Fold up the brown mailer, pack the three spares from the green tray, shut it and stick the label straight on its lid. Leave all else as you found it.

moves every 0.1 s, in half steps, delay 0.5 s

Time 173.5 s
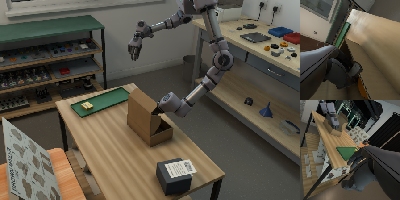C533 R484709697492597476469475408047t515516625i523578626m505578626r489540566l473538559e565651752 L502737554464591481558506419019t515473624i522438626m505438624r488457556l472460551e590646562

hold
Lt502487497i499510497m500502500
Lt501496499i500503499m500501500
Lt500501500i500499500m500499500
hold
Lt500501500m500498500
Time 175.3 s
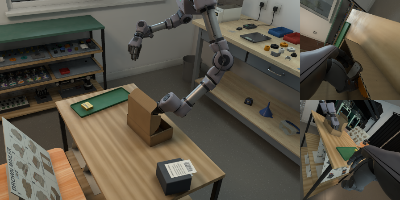C533 R484709697492597476469475408047t515516625i523578626m505578626r489540566l473538559e565651752 L502737554464591480558506419052t515487624i523420625m505421625r489459562l473462557e590646562

L503492499
L503480497498502499500
L503456497m500501500
L501434498
L500420500
L500420511502500501500
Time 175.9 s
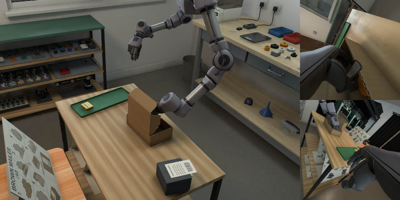C533 R484709697492597476469475408047t515516625i523578626m505578626r489540566l473538559e565651752 L502737554464591481558506419054t515488624i524419625m505418625r489460566l473462559e591645561

L504446548506504508500
L504466586509508516500
L486476599507508511500
L463470593504506501500
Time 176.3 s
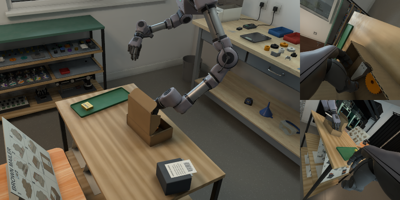C533 R484709697492597476469475408047t515516625i523578626m505578626r489540566l473538559e565651752 L502728554464591480557505418054t515488624i524419625m505419625r489460566l473462559e594640556

L437468577501504496500
L423476568498500493500
L410484564495494490500
L413490548495492490500
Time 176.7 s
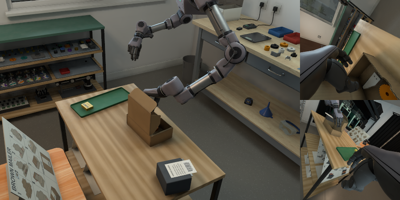C533 R484709697492597476469475408047t515516625i523578626m505578626r489540566l473538559e565651752 L503715566458589485554511417054t515488624i524419625m505419625r489460566l473462559e601634554

L444494527496494494500
L480498508
hold
hold
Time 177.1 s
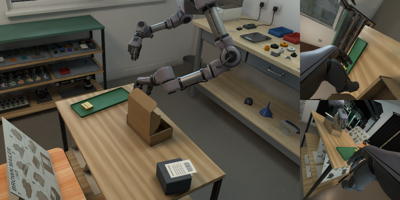C533 R484709697492597476469475408047t515516625i523578626m505578626r489540566l473538559e565651752 L491710581459590485553510416054t515488624i524419625m505419625r489460566l473462559e595641558

hold
hold
L502500501
L501502503
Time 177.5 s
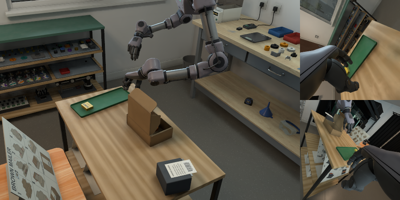C533 R484709697492597476469475408047t515516625i523578626m505578626r489540566l473538559e565650752 L479708588464591480557504418054t515488624i524419625m505419625r489460566l473462559e585649564

hold
hold
hold
B501499502
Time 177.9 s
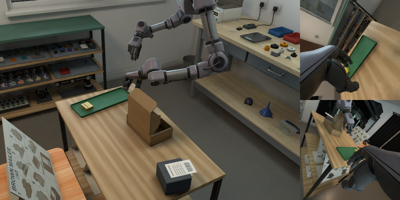C533 R484709697492597476469475408047t515516625i523578626m505578626r489540566l473538559e565650752 L479708588464591480557505418054t515488624i524419625m505419625r489460566l473462559e585649564

B505492511
B513480527
B522468543
B530459556
B534455563
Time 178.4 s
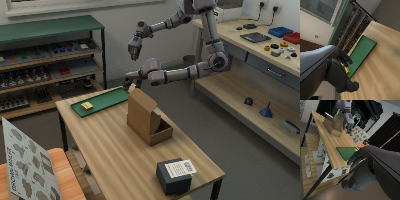C533 R484709697492597476470475408047t515516625i523578626m505578626r489540566l473538559e565651752 L480709588464591480557505418054t515488624i524419625m505419625r489460566l473462559e585650565

B534454565
L500500500 B531458560
B525465549
B516477532
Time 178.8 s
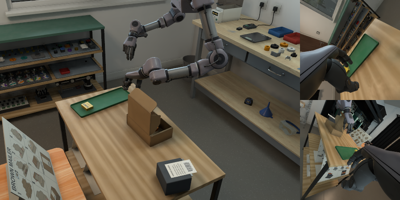C533 R470709699495597475480475405047t515516625i523578626m505578626r489540566l473538559e545651762 L478709590466591477566505425054t515488624i524419625m505419625r489460566l473462559e586649579

B508489515
hold
hold
hold
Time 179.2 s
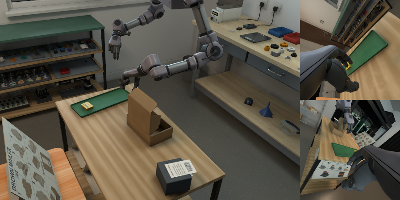C533 R448709698499597475497475403047t515516625i523578626m505578626r489540566l473538559e511651773 L475709593471591471578505437054t515488624i524419625m505419625r489460566l473462559e584649600

hold
hold
hold
L457514500500504500500
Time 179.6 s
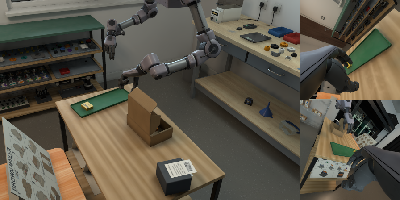C533 R445709697500597475500475403047t515516625i523578626m505578626r489540566l473538559e505651775 L475709592472591470580505440054t515488624i524419625m505419625r489460566l473462559e583649603

L414528500500508500500
L389530503500508500500
L393528501500508500500
L399530500500510500500
